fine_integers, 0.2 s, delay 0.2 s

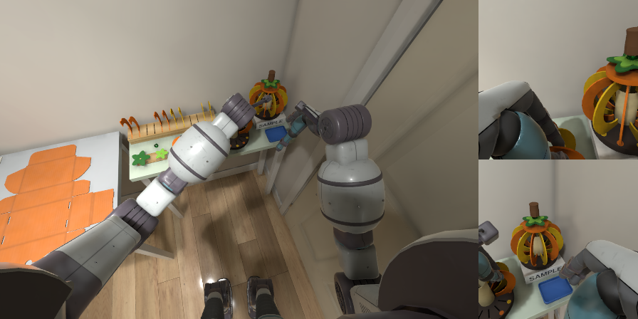R 537 -196 211, 12 46 -88, 88 -46 -12, 119, tips 21 -14 152, 30 130 154, 6 130 155. L 696 -64 126, 19 -31 -93, -90 -44 -4, 0, tips 22 -45 153, 24 -72 154, 9 -54 83. Base. Camera 116 -4 758, 51 -3 -86, -6 -100 0
53706,-19583,21140,-23757,-13849,-4950,11900,2129,-1356,15191,2995,12958,15361,574,13025,15452,69561,-6370,12642,24897,-15627,4943,0,2188,-4509,15265,2421,-7169,15438,899,-5432,8310,0,0,0

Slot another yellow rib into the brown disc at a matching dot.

53709,-19588,21140,-23757,-13849,-4950,11900,2124,-1353,15192,2996,12954,15362,572,13022,15453,69642,-6681,14642,24897,-15629,4942,56,2143,-4341,15348,2365,-7254,15539,801,-5479,9242,8,11,0
